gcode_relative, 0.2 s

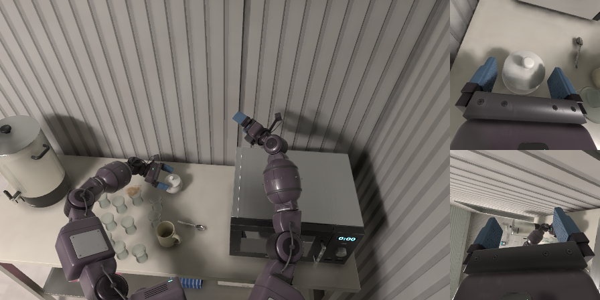R 871 115 494, 37 93 -8, 42 -24 -87, 94. L 742 438 83, 33 -84 -44, -93 -37 2, 94. Camera 41 -244 1362, 58 31 -75, 47 -88 0

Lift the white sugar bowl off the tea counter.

T1 G91 G1 X0.0 Y-0.1 Z0.0
T2 G91 G1 X4.9 Y-11.0 Z-11.9
